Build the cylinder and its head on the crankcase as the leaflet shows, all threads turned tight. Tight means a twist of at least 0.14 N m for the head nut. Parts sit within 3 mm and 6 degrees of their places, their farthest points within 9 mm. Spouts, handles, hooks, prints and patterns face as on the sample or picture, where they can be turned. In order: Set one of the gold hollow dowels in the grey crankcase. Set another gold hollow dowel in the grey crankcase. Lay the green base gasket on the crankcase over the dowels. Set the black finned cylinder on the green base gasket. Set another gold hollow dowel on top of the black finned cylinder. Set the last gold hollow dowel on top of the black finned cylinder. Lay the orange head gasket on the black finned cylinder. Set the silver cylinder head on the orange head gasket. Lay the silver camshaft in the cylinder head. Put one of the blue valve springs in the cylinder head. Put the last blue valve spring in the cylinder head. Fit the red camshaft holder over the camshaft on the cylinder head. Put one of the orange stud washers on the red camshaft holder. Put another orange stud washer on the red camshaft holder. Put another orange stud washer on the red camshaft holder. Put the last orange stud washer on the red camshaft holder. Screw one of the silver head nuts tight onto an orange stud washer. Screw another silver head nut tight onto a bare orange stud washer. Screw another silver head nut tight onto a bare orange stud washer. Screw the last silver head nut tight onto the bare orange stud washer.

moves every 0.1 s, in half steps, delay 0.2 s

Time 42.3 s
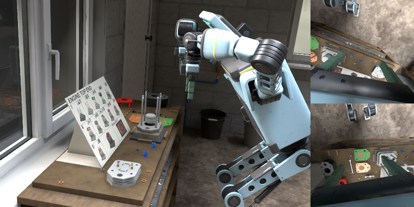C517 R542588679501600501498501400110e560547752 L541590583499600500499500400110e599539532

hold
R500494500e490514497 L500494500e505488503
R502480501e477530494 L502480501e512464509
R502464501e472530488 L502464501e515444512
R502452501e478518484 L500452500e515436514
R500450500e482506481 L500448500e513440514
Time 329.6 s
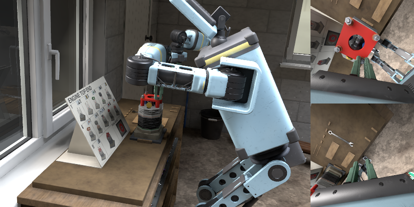C517 R538601717502600501579498561022e601563754 L511611630500600500600500499012e491563556

L497498497500610500500
L497498497498610499500e500498500
L497498497498612499500
L496498499498610499500
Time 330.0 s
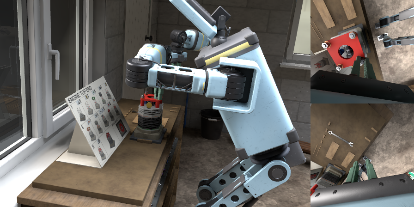C517 R538601717502600501579498561022e601563754 L511611630500600500567500426012e491565556

L496498499498610499500
L496498499500610500500
L496498499500610500500
L496498501500610500500
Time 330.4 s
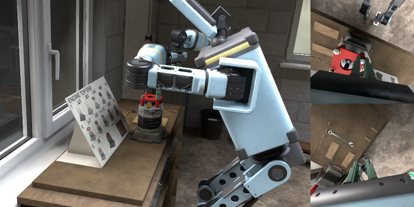C517 R538601717502600501579498561022e601563754 L511611629500600500489500401012e491566556

L496498501500610500500e500496500
L496498501500608500500
L496498501500590500500
L498498501500568500510
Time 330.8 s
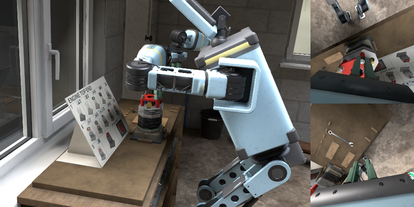C517 R538601717502600501579498561022e601563754 L511611629500600500419500441012e491567556

L498498501499536502500
hold
L500500500500502500500
L500500500500492500500
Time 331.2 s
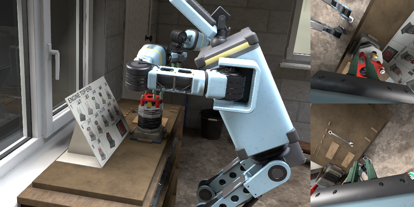C517 R537601717502600501579498561022e601563754 L511611629499600500401499488022e491568556

L500500500500454500500
L500500500500412500500
L500500500500392500500
L500500500500390500500
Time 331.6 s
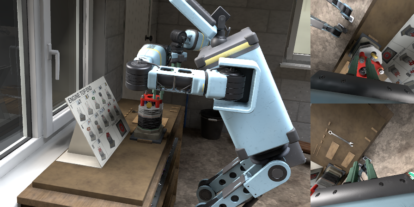C517 R537601717502600501579498561022e601563754 L511611629499600500403499475022e491568556

L500500500500390500500
L500500500500390500500
L500500500499390502500e499488496
L500500500499390502500
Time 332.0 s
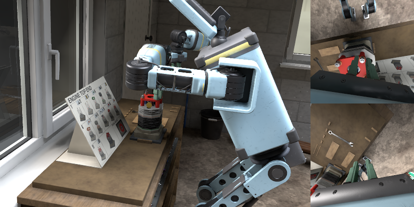C517 R537601717502600501579498561022e601563754 L511611629500600499452499412022e491567556

L500500500502390501500
L500500500502390501500
L500500500500390500500
L500500500500390500500
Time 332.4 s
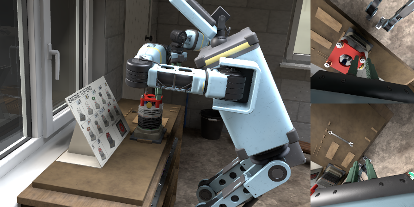C517 R538601717502600501579498561022e601563754 L511611630500600500534500406022e491565556

L500500500499390502500
L500500500499390502500
L500500500500390500500
L500500500500390500500e501488498
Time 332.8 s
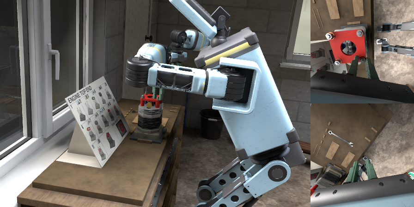C517 R537601717502600501579498561022e601563754 L511611629499600499592500462022e491564556

L500500500499390502500
L500500500499390502500
L500500500502390501500
L500500500502396501500
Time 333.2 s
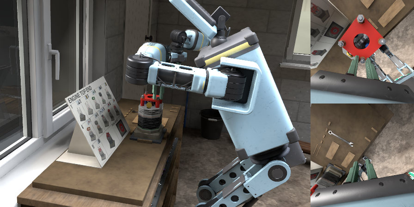C517 R537601717502600501579498561022e601563754 L511611629500600499591501542022e491562556

L501500498500434500500
L500500500500474500500
L500500500
hold
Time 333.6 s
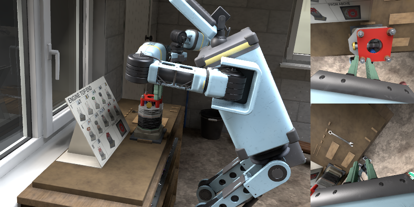C517 R537601717502600501579498561022e601563754 L511611629500600500542500591022e491561555

L500500500500500500478
hold
hold
hold
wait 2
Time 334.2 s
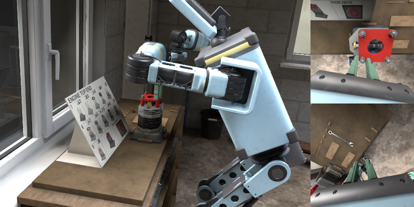C517 R537601717502600501579498561022e601563754 L511611629500600500540500592021e491561555

hold
hold
L499500498498546501500
L499500498498592499500
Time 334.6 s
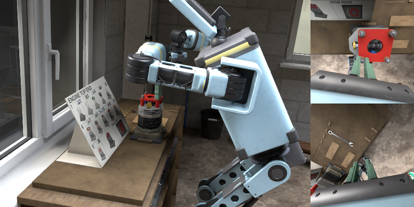C517 R537601717502600501579498561022e601563754 L511611630500600500540500592012e491561555

L499500498498608499500e500500500
L499500498500612500500
L499500498500612500500
L499500498500612500500
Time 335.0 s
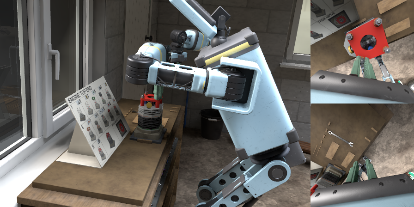C517 R538601717502600501579498561022e601563754 L511611630500600500581500558012e491562555

L499500498500612500500
L499500498500612500500
L499498498498612499500
L497498497500610500500
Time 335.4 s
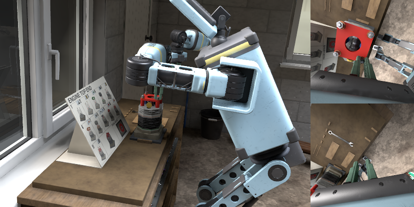C517 R538601717502600501579498561022e601563754 L511611630500600500598500478012e491564556

L496498499500612500500
L496498499498610499500e499500498
L496498499500612500500
L496498499500610500500
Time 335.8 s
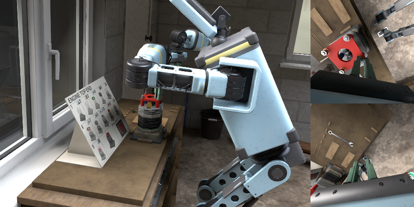C517 R538601717502600501579498561022e601563754 L511611630500600500550500413012e491566556

L496498499500606500500
L496498499500592500500
L496498499500558500500
hold
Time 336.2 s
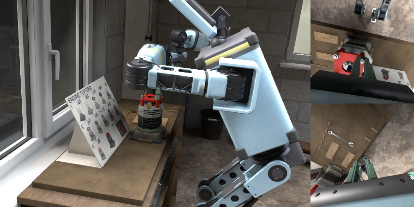C517 R538601717502600501579498561022e601563754 L511611629500600500471500404012e491567556

hold
hold
L496498499500504500510
hold
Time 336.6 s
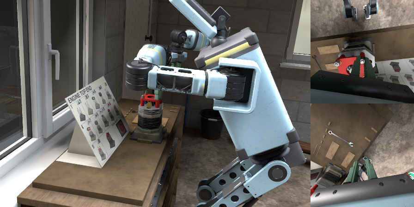C517 R538601717502600501579498561022e601563754 L511611629500600500449500414012e491567556

hold
hold
L502490501
L500470500
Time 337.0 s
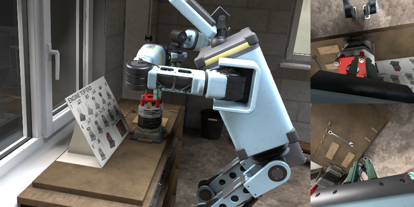C517 R537601717502600501579498561022e601563754 L511611629500600500448500415022e491567556

L487458488e501460488
L467458468e501442457
L449462451
L441466443
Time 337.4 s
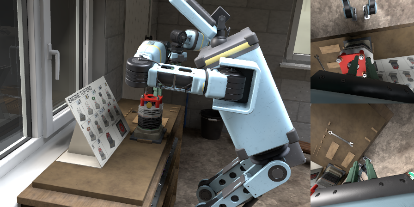C517 R537601717502600501579498561022e601563754 L510605628500600500447500415022e491563555

L439470440
Re500502500 L437470442e508474438
L446474448e512464447
L460480462e509476465
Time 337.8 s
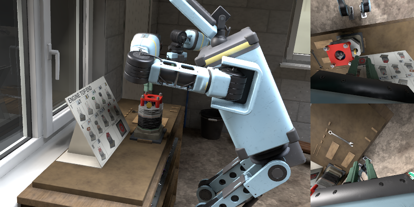C517 R537601717502600501579498561022e601563754 L498597616500600500447500415022e491557541

L477488477
hold
hold
hold
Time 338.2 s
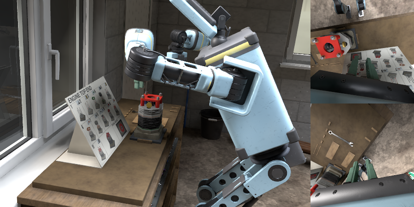C517 R537601717502600501579498561022e601563754 L489593608500600500447500415022e493552532

hold
hold
hold
hold
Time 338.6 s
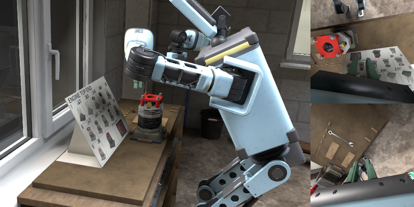C517 R537601717502600501579498561022e601563754 L488593607500600500447500415022e493552532

hold
hold
hold
hold
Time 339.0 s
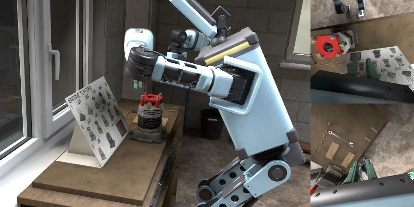C517 R537601717502600501579498561022e601563754 L488593607500600500447500415022e493552532

hold
hold
hold
hold
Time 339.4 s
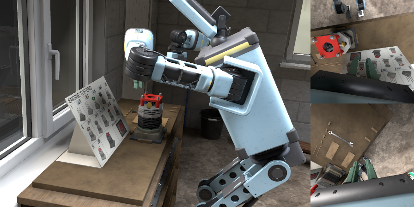C517 R537601717502600501579498561022e601563754 L488593607500600500447500415022e493552532

done
